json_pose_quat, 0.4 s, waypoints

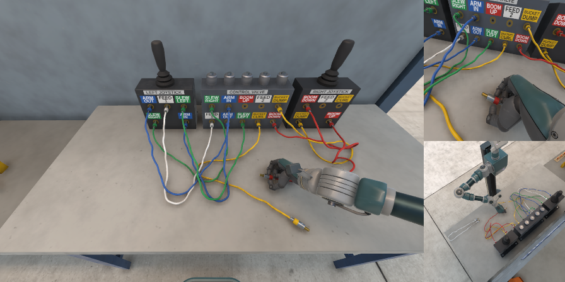R 427 -199 -3, 4 47 -88, 99 -13 -2, 9, tips 17 30 107, 18 64 108, 6 44 74, -10 40 66, -21 39 60. Base. Head 0 47. Camera 131 -5 514, 68 0 -73, 0 -100 0
{"arm": {"position": [0.427, -0.199, -0.003], "rotation": [0.169, -0.731, -0.638, -0.176], "gripper": 0.009, "thumb": [0.017, 0.030, 0.107], "index": [0.018, 0.064, 0.108], "middle": [0.006, 0.044, 0.074], "ring": [-0.010, 0.040, 0.066], "little": [-0.021, 0.039, 0.060]}, "base": [0.000, 0.000, 0.000], "head": [0.000, 0.821]}

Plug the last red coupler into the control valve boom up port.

{"arm": {"position": [0.427, -0.199, -0.001], "rotation": [0.170, -0.730, -0.638, -0.175], "gripper": 0.002, "thumb": [0.018, 0.032, 0.107], "index": [0.018, 0.059, 0.108], "middle": [0.007, 0.043, 0.074]}, "base": [0.000, 0.000, 0.001], "head": [-0.008, 0.818]}
